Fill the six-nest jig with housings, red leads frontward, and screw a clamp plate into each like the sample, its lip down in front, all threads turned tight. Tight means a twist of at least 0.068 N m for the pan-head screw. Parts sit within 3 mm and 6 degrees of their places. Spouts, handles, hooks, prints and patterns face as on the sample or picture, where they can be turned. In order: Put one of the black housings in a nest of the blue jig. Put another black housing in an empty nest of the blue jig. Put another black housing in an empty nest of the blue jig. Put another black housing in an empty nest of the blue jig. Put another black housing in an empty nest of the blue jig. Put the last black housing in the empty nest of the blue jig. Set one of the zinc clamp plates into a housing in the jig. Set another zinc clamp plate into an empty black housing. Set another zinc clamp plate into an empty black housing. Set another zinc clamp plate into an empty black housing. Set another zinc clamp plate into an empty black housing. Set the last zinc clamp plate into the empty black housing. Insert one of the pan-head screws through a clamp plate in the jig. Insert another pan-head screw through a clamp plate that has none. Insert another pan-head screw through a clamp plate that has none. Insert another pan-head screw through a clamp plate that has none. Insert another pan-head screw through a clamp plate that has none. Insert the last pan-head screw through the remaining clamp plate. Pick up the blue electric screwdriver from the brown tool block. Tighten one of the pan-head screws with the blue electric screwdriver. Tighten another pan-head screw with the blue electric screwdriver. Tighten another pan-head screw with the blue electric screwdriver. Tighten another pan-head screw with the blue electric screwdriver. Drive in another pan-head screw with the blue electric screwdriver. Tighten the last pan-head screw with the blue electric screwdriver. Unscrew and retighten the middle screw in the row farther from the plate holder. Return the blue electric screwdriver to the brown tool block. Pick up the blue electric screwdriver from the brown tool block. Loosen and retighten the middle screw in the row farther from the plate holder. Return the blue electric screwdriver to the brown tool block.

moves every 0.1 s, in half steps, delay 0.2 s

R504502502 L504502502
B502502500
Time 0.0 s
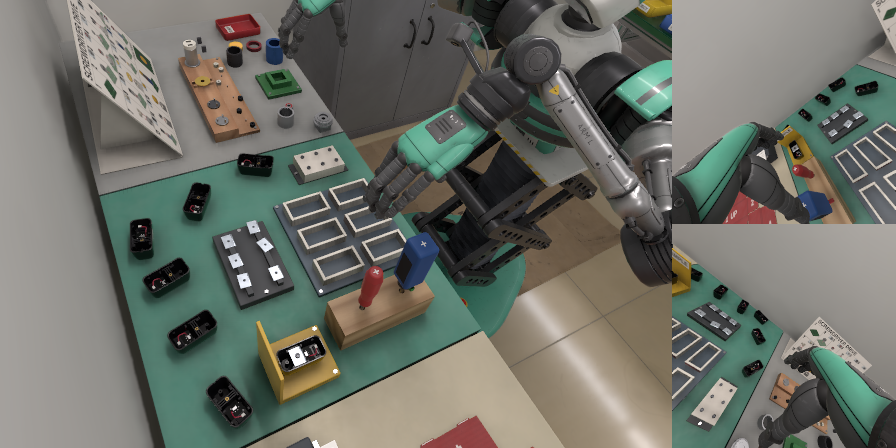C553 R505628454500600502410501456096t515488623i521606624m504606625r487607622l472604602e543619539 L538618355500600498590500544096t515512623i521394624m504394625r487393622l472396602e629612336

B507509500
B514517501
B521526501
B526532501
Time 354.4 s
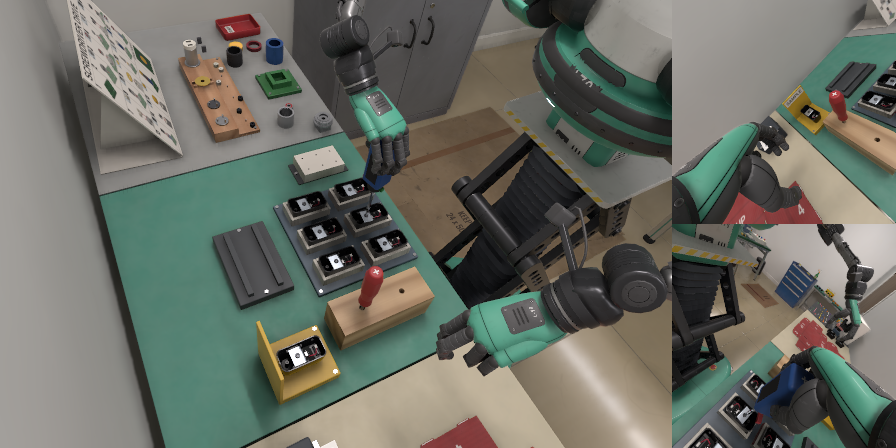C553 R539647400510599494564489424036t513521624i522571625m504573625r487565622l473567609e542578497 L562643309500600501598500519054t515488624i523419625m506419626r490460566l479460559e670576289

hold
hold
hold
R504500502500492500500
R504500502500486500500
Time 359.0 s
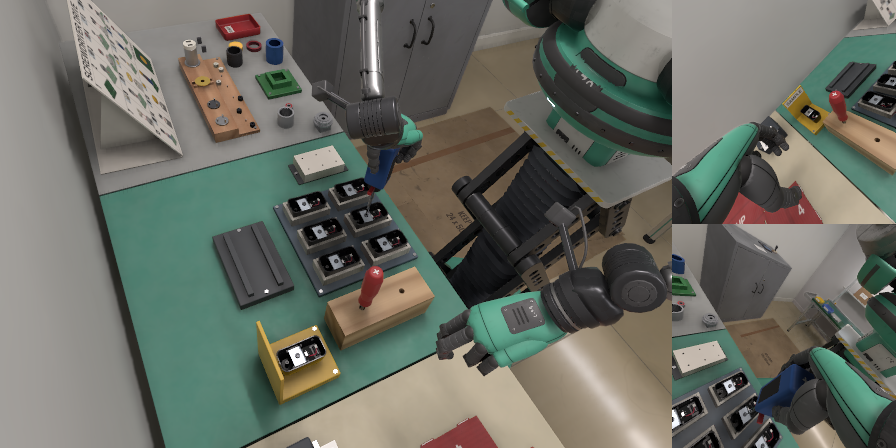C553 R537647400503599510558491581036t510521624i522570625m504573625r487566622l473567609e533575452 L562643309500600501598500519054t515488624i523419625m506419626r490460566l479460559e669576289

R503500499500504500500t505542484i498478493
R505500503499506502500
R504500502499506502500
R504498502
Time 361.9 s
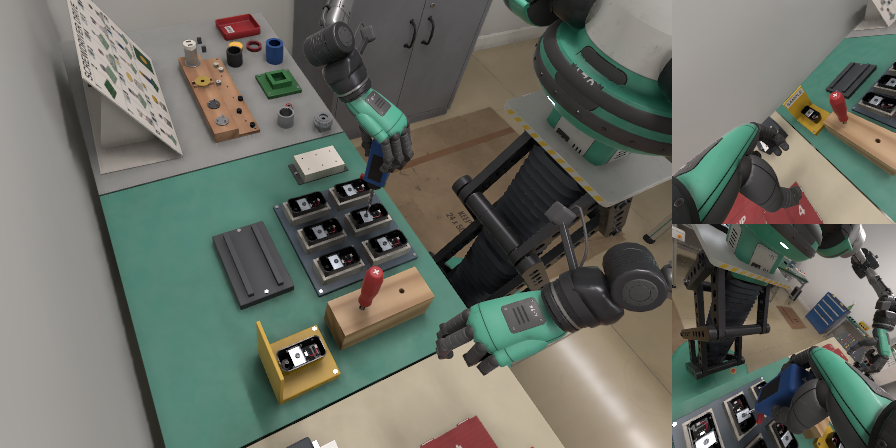C553 R538645400511599497583489446036t512521624i522571625m504573625r487566622l473567609e537576487 L562643309500600501598500519054t515488624i523419625m506419626r490460566l479460559e669575289

R503500504498522499500
hold
hold
hold
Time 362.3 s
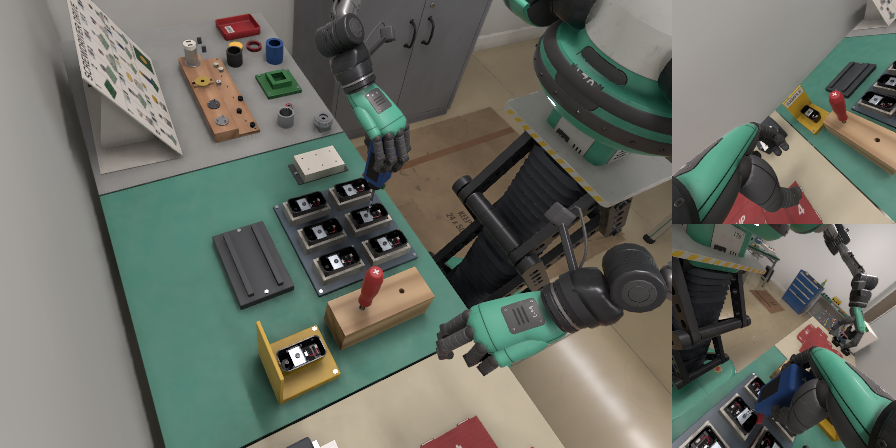C553 R539645400511599494568488428036t512521624i522571625m504573625r487566622l473567609e541577495 L562643309500600501598500519054t515488624i523419625m506419626r490460566l479460559e669575289

Rt507542483i498477493r501496499
hold
hold
hold
hold
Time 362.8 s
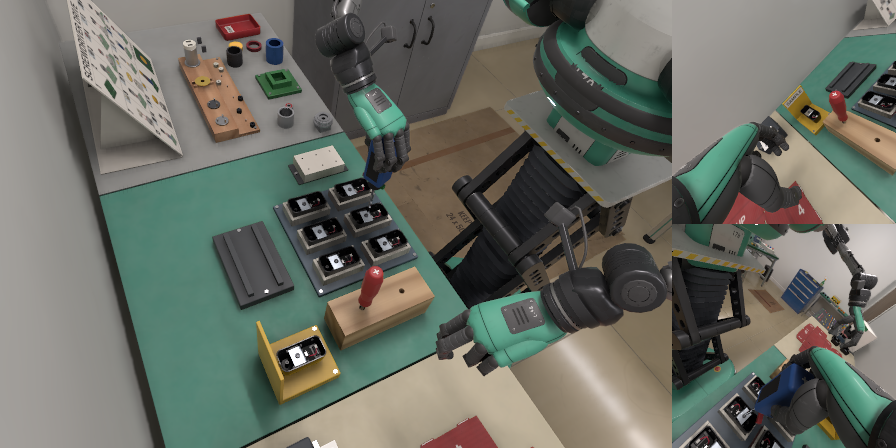C553 R538645400511599494568488428036t513521624i521571626m504573625r486566622l473567609e542577496 L562643309500600501598500519054t515488624i523419625m506419626r490460566l479460559e669575289

hold
R502498501
R500500500
R500502500
R502504501
R503504504
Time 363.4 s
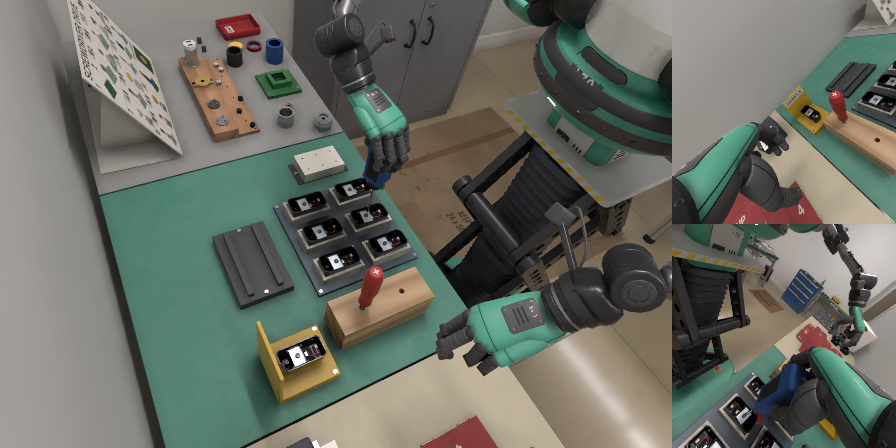C553 R538645400511599494568488428036t513521624i521571626m504573625r486566622l473567609e541577495 L562643309500600501598500519054t515488624i523419625m506419626r490460566l479460559e669575289

R503504504
R504504502
R504502500502498501500
R504500500502496501500t505542483i499476492r501498499
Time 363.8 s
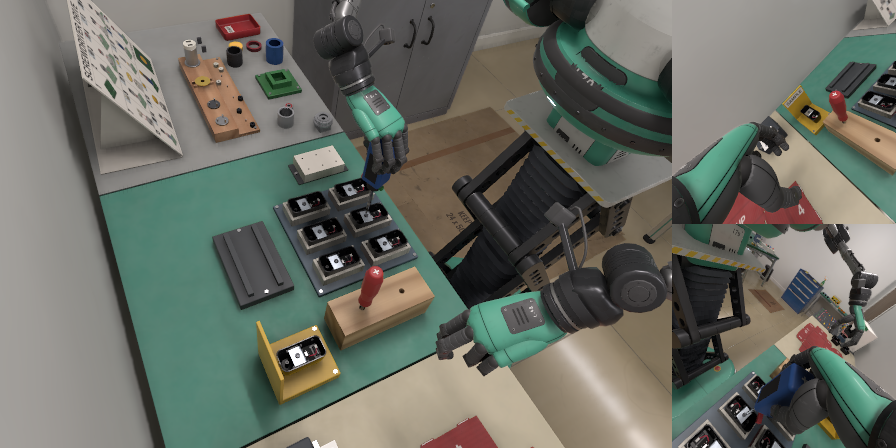C553 R538646400511599494568488428036t513521624i521571626m504573625r486566622l473567609e541577495 L562643309500600501598500519054t515488624i523419625m506419626r490460566l479460559e669575289

R502500501500496500500
R502500501500496500500
R505500504499494502500r501496499
R506502505e486498473
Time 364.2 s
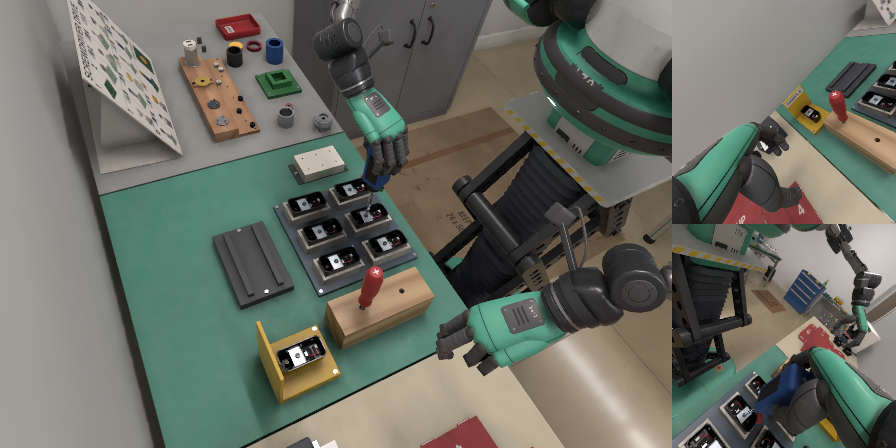C553 R538647399511599495570489429036t513521624i521571625m504573625r486566622l473567609e541578494 L562643309500600501598500519054t515488624i523419625m506419626r490460566l479460559e669575289

R503502504500496500500
R504498502500500500500 L504500502
R502498501500500500500
hold
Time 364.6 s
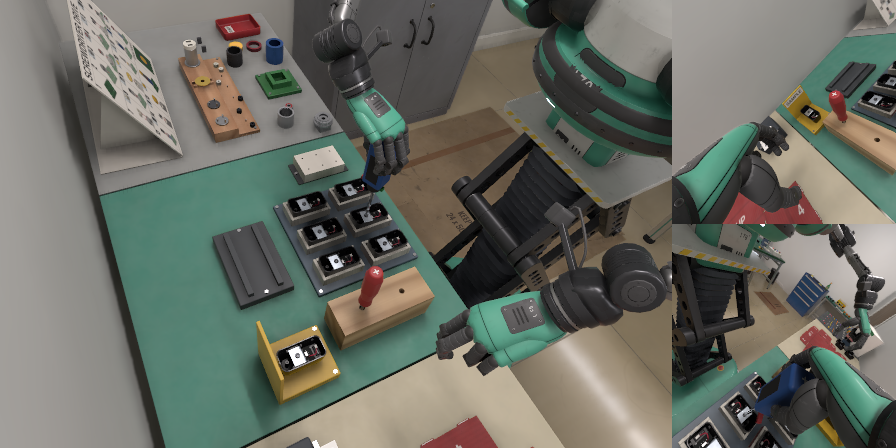C553 R538647400511599495572489432036t513521624i521571625m504573625r486566622l473567609e540577493 L562643309500600501598500519054t515488624i523419625m506419626r490460566l479460559e669576289

R504498502
hold
hold
R502500501500492500500
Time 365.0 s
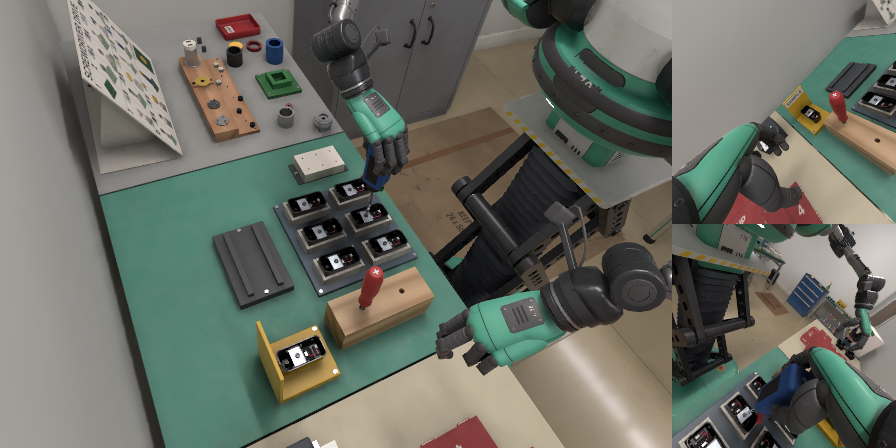C553 R538647400511599495572489432036t513521624i521571625m504573625r486566622l473567609e540577493 L562643309500600501598500519054t515488624i523419625m506419626r490460566l479460559e669576289

R502500501500486500500t504542483
R502500501500484500500
R504500502500482500500
R503500504500482500500
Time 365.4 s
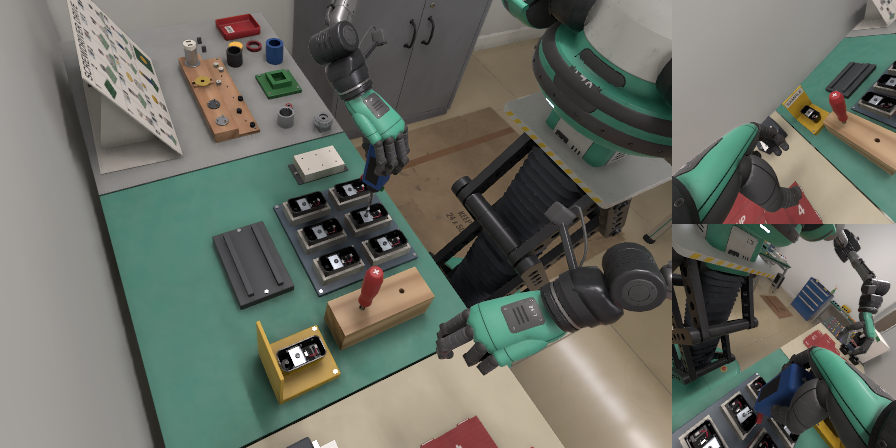C553 R538647400511599496577489437036t512521624i521571625m504573625r486566622l473567609e539577492 L562643309500600501598500519054t515488624i523419625m506419626r490460566l479460559e669576289

R505500504499480502500
R504500502499478502500
R502500501500474500500
R502500501500468500500
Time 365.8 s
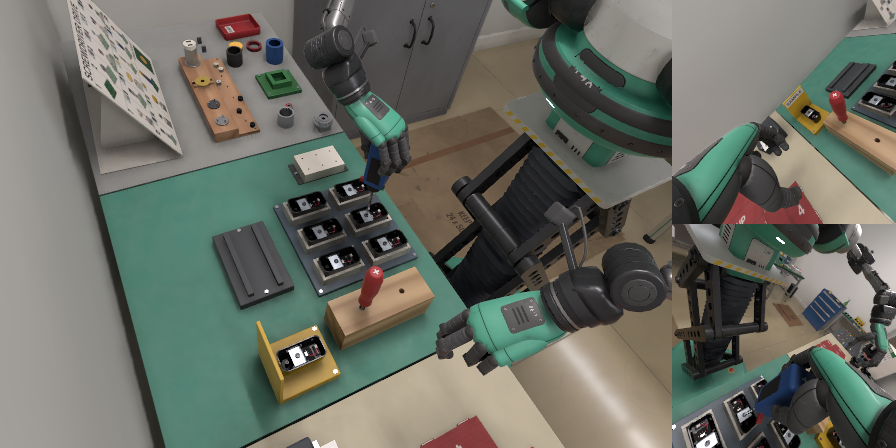C553 R538647400511599497585489449036t512521624i521571625m504573625r486566622l473567609e538577488 L562643309500600501598500519054t515488624i523419625m506419626r490460566l479460559e669576289

R502500501500464500500
R502500501500462500500
R500500500500464500500
R501500503500478500500
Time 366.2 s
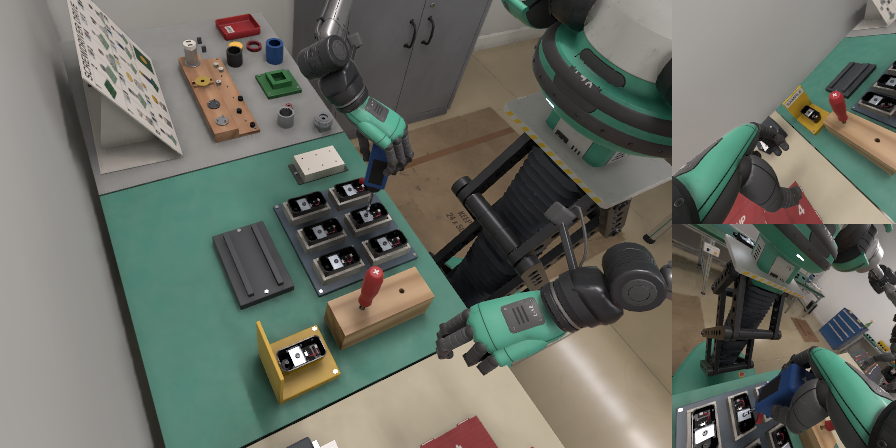C553 R538647400512599500595488470036t512521624i521571625m504573625r486566622l473567609e535578482 L562643309500600501598500519054t515488624i523419625m506419626r490460566l479460559e669576289

hold
hold
hold
R502500501500484500500e492500461
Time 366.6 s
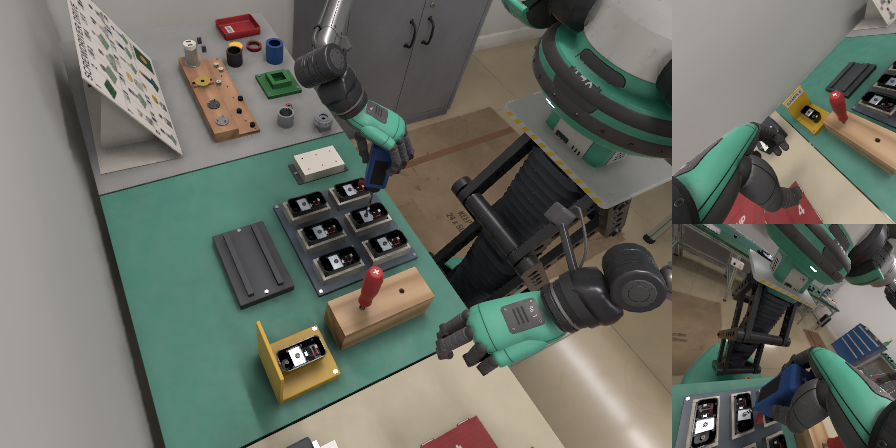C553 R537647400512599502598488483036t512521624i521571625m504573625r486566622l473567609e534579477 L562643309500600501598500519054t515488624i523419625m506419626r490460566l479460559e669576289

R500500500500468500500
R504500500499462502500
R504500500499462502500
R500500500500462500500
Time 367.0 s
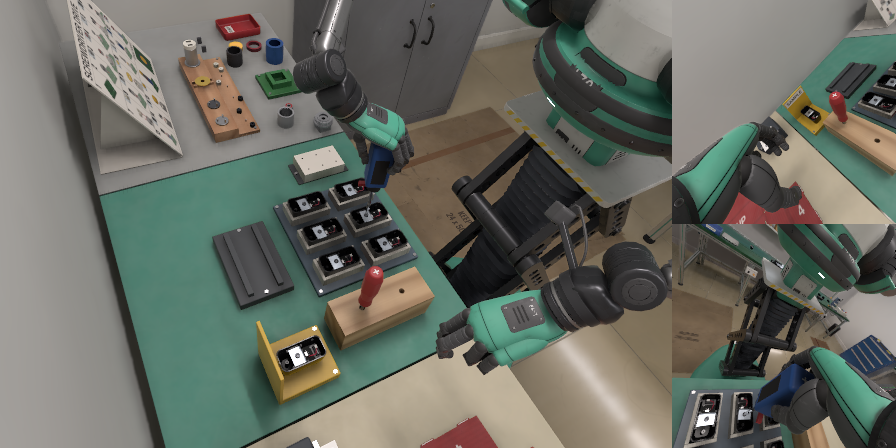C553 R537647400512599503599488498036t512521624i521571625m504573625r486566622l473567609e533578473 L562643309500600501598500519054t515488624i523419625m506419626r490460566l479460559e669576289

R501500503500462500500e494502439
R504500500501462503500
R505500498501462503500
R501500498500464500500
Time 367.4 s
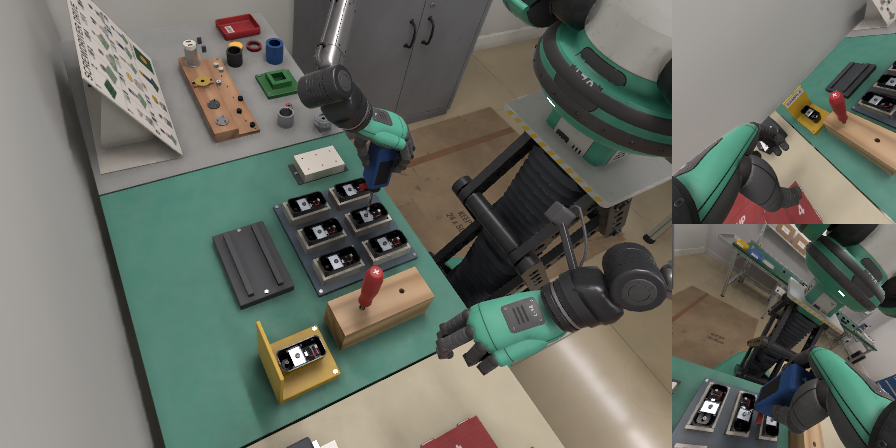C553 R537647400511599506596488526036t512521624i521571625m504573625r486566622l473567609e532578465 L562643309500600501598500519054t515488624i523419625m506419626r490460566l479460559e669576289

R500500500500464500500
R502500501500462500500e502500454
R504500502499462502500
R504500500499462502500
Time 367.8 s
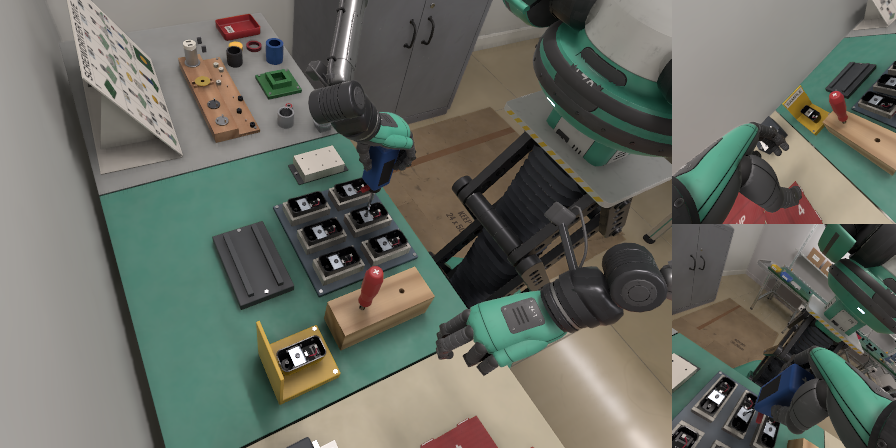C553 R537647399509599509585488551036t512521624i521571625m504573625r486566622l473567609e532578458 L562643309500600501598500519054t515488624i523419625m506419626r490460566l479460559e669576289

R501500498500464500500
R502500501500478500500
hold
hold
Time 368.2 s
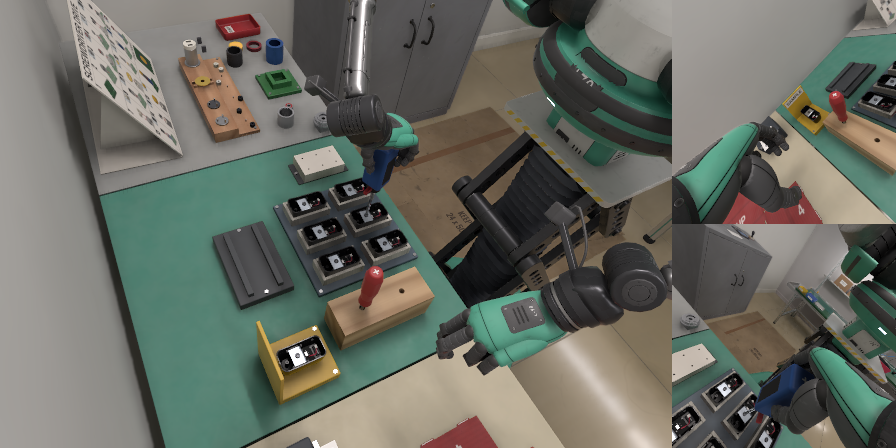C553 R536647399506599511569488571036t512521624i521571625m504573625r486566622l473567609e532577453 L562643309500600501598500519054t515488624i523419625m506419626r490460566l479460559e669576289

hold
hold
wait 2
R504494502499504502500
R504490502499510502500
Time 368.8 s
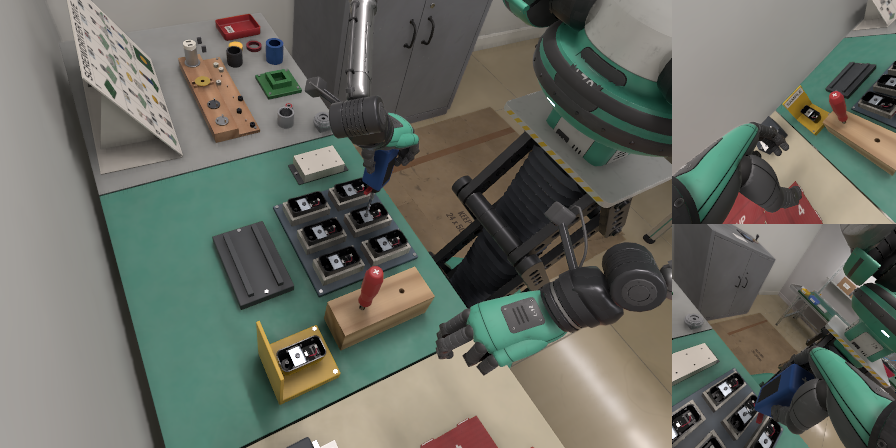C553 R536647399506599511568488572036t512521624i521571625m504573625r486566622l473567609e532577452 L562643309500600501598500519054t515488624i523419625m506419626r490460566l479460559e669576289

R499490497500514500500e503496486
R498494495500516500500e503502486
R494496495498522499500
R492498494498526499500
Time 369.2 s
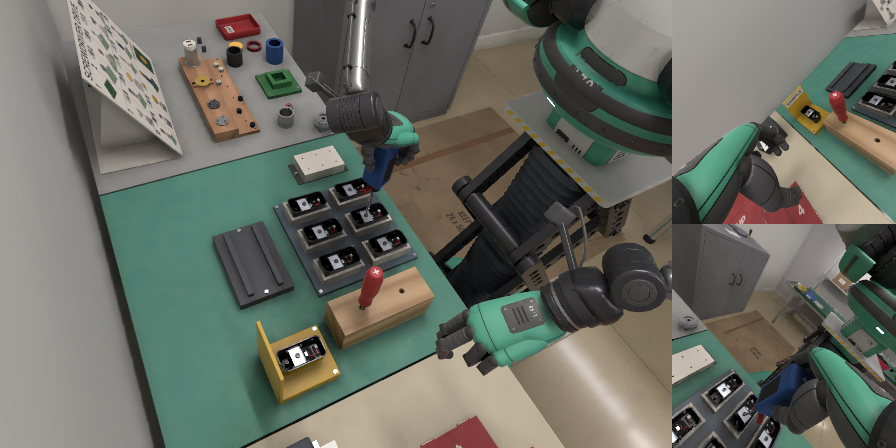C553 R536646399506599510573488567036t512521624i521571625m504573625r486566622l473567609e532576453 L562643309500600501598500519054t515488624i523419625m506419626r490460566l479460559e669576289

R493498492500522500500
R497500496500516500500
hold
R504498502499502502500
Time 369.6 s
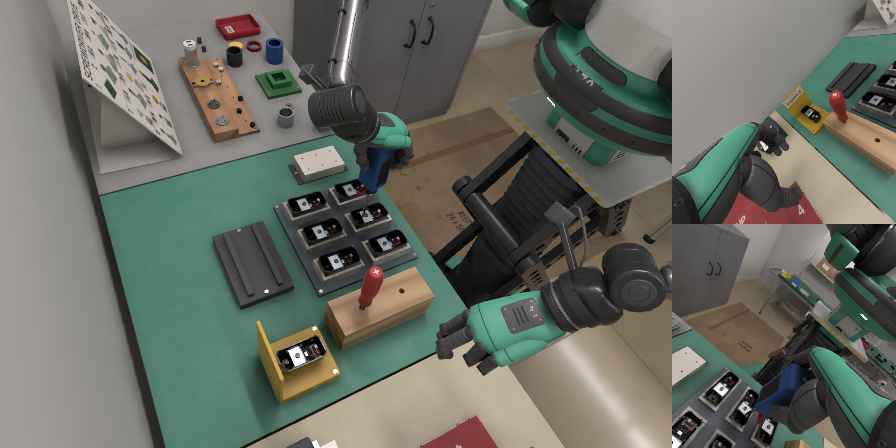C553 R534645397508599509583488555036t512521624i521571625m504573625r486566622l473567609e532577454 L562643309500600501598500519054t515488624i523419625m506419626r490460566l479460559e669576289

hold
hold
hold
hold
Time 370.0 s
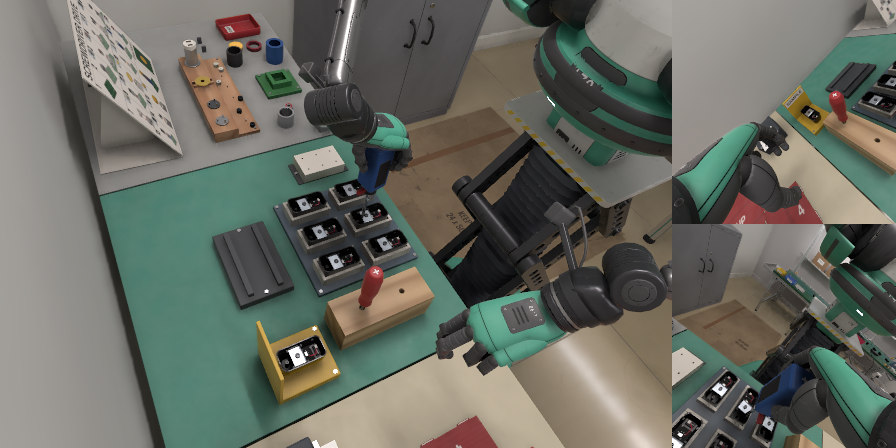C553 R534645396508599508585489552036t512521624i521571625m504573625r486566622l473567609e532577455 L562643309500600501598500519054t515488624i523419625m506419626r490460566l479460559e669575289

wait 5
R505502503
R505506503
R505508503
R505510503
R505510503
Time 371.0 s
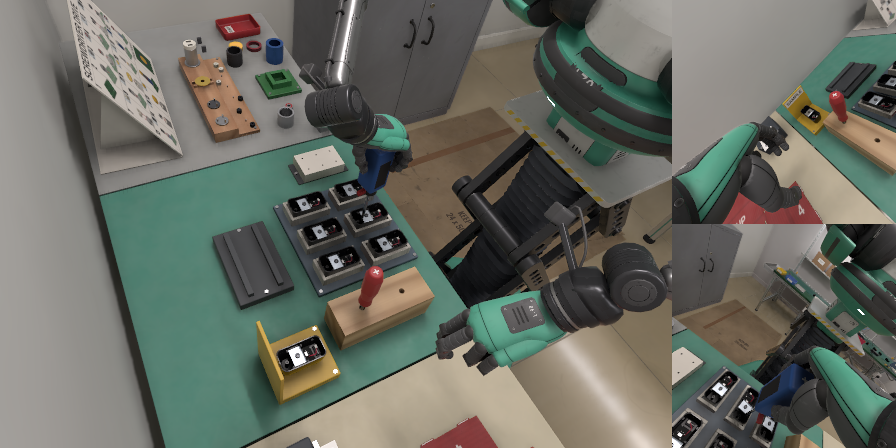C553 R534646396508599508585489552036t512521624i521571625m504573625r486566622l473567609e532578455 L562643309500600501598500519054t515488624i523419625m506419626r490460566l479460559e669575289

R504508502
R504504502e502504474
R507500504
R509498504
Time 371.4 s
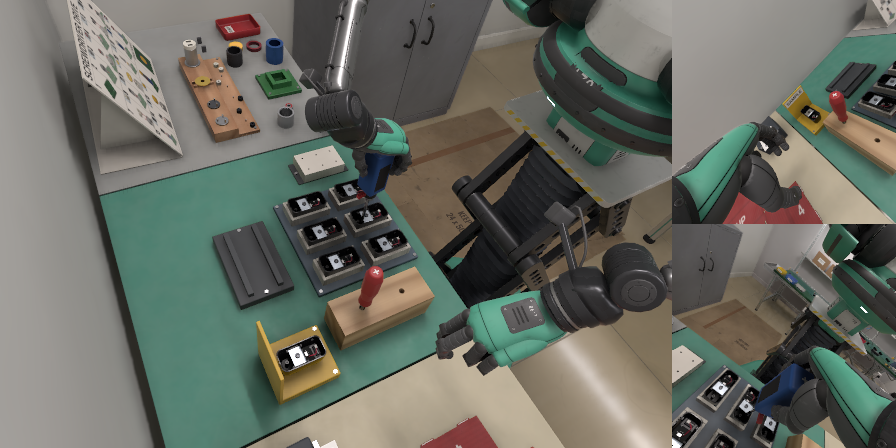C553 R534648396508599509585489552036t512521624i521571625m504573625r486566622l473567609e532579454 L562643309500600501598500519054t515488624i523419625m506419626r490460566l479460559e669576289

hold
R506498505
R508498506
hold
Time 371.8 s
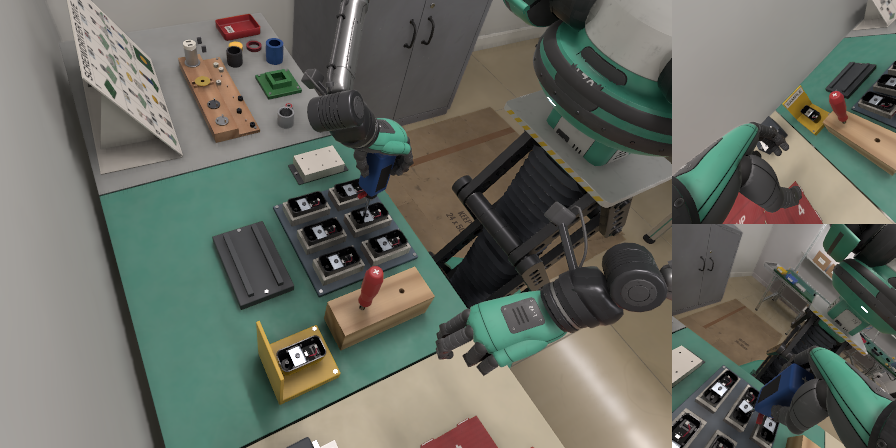C553 R535648397508599508585489552036t512521624i521571625m504573625r486566622l473567609e532578454 L562643309500600501598500519054t515488624i523419625m506419626r490460566l479460559e669575289

R507500504
R505498503501500498500
hold
hold
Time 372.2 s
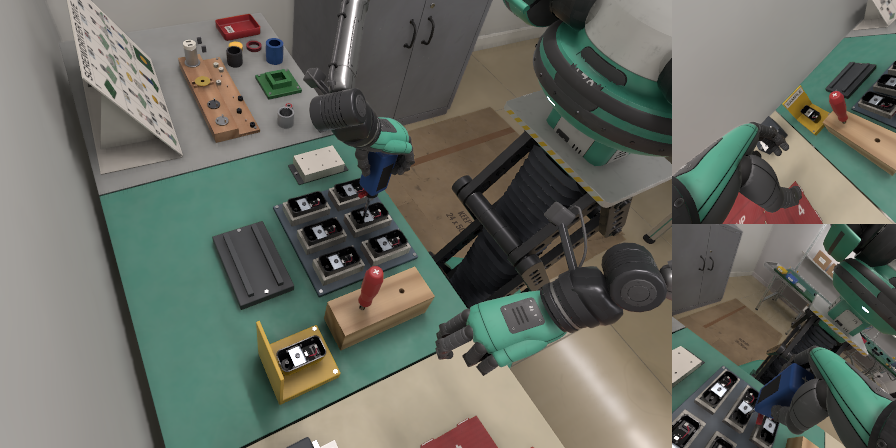C553 R536648397508599508585489552036t512521624i521571625m504573625r486566622l473567609e532578455 L562643309500600501598500519054t515488624i523419625m506419626r490460566l479460559e669575289

R505500503
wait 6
R506500501
R507500499
R508498497
R508498497
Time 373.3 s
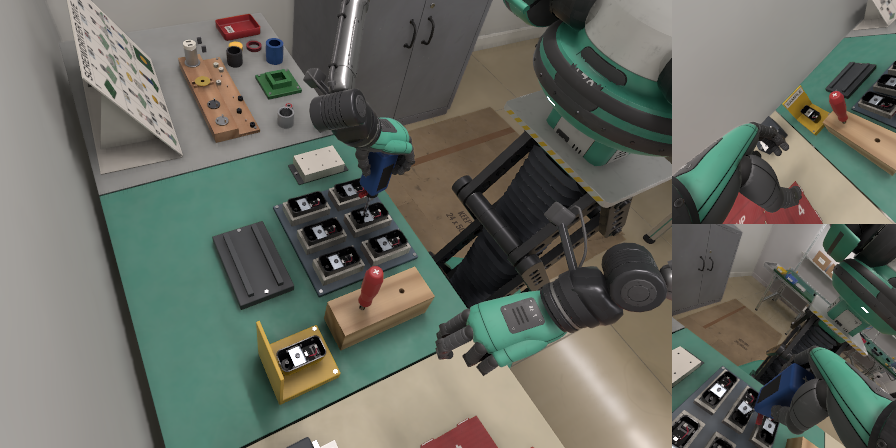C553 R536648397508599508585489552036t512521624i521571625m504573625r486566622l473567609e532578455 L562643309500600501598500519054t515488624i523419625m506419626r490460566l479460559e669575289

R508498497
hold
Rt505541484r501497499
R505500503
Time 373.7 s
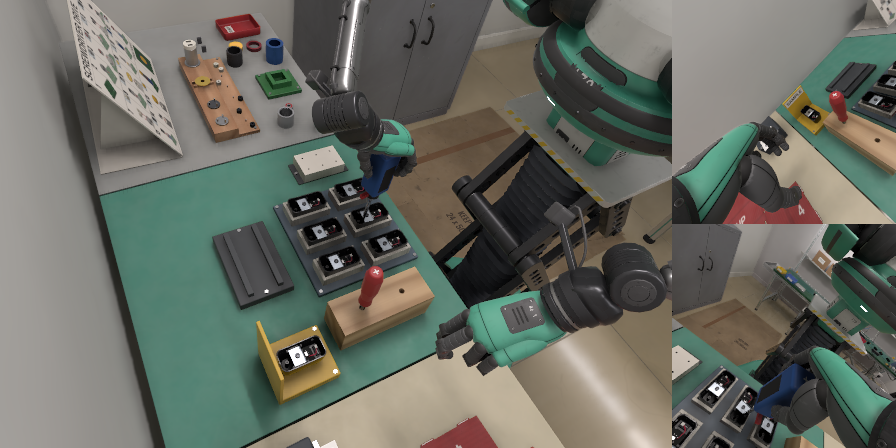C553 R537648396508599508585489552036t512521624i522571625m504573626r486566622l473567609e532578454 L562643309500600501598500519054t515488624i523419625m506419626r490460566l479460559e669575289

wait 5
R496498505
R489496508
R492488507
R500480504500502500500
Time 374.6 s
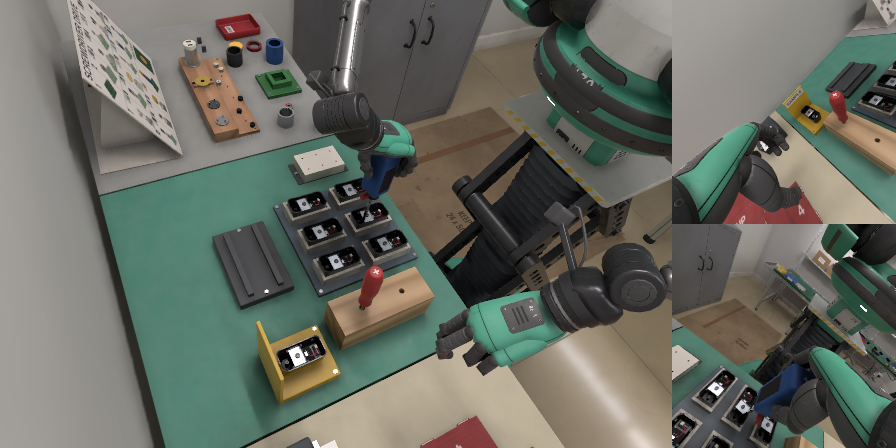C553 R536648396508599508585489552036t512521624i522571625m504573626r486566622l473567609e532578454 L562643309500600501598500519054t515488624i523419625m506419626r490460566l479460559e669575289

R503484504500512500500
R505492504500522500500e500500496
R505498507500538500500
R507498508500554500500
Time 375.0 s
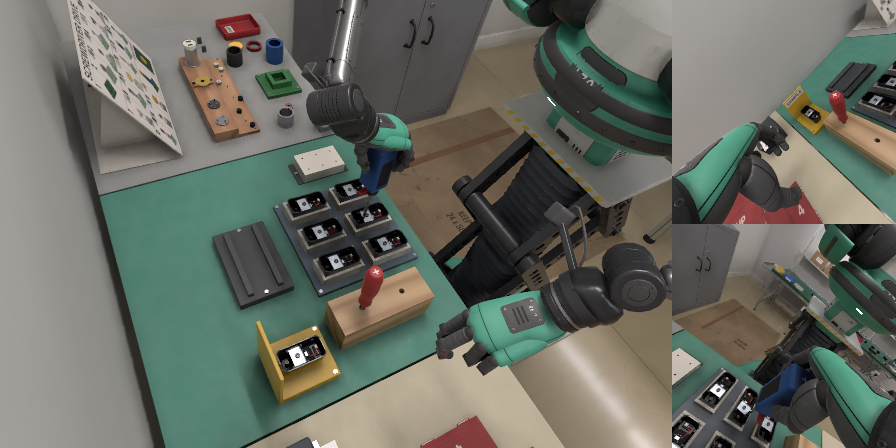C553 R535645397509599508587488549036t512521624i522571625m504573625r486566622l473567609e532578456 L562643309500600501598500519054t515488624i523419625m506419626r490460566l479460559e669575289

R508500511500566500500
R510500512500572500500e503508553
R510500512500576500500e509502560
R509500509501578498500e513502564
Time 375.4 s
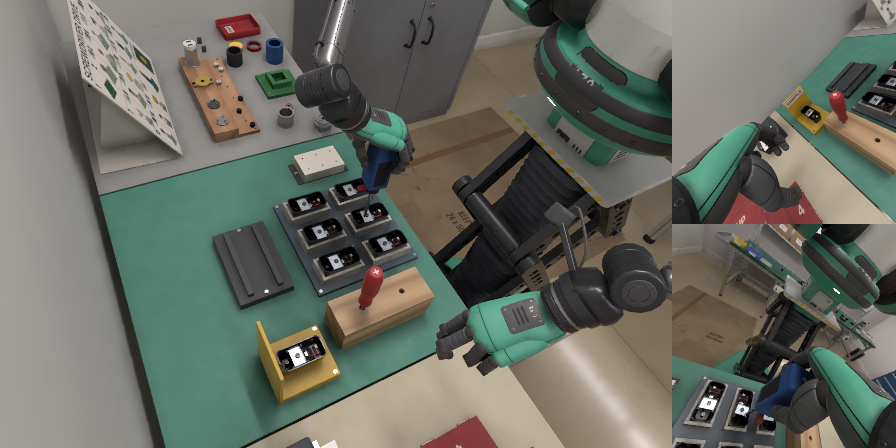C553 R536645397511599505598489514036t512521624i522571625m504573625r486566622l473567609e532578466 L562643309500600502598500519054t515488624i523419625m506419626r490460566l479460559e669575289

R512498508500578500500e518502564
R512502512500576500500e523506567
R509496509500568500500e521500553
R505500507501556498500e518502540
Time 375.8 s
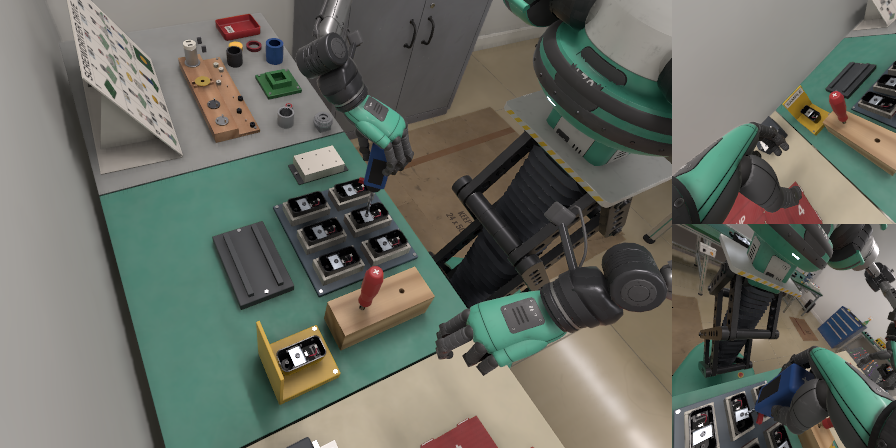C553 R538646399513599500590488458036t512521624i522571625m504573625r486566622l473567609e536577483 L562643309500600502598500519054t515488624i523419625m506419626r490460566l479460559e669575289

R506500505500540500500e511504523
R505498504498524499500e504500506
R505500504498510499500
hold
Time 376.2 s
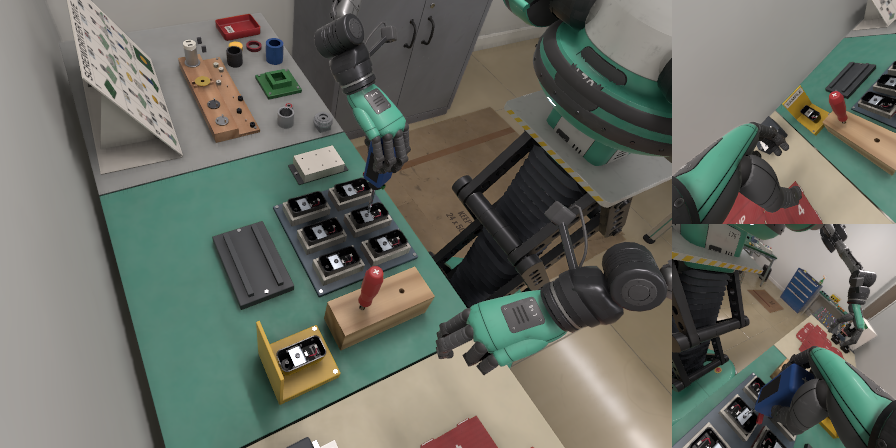C553 R539645400512599495565488425036t512521624i522571625m504573625r486566622l473567609e542577496 L562643309499600501598500519054t515488624i523419625m506419626r490460566l479460559e669576289

hold
hold
R506500501501500503500
hold
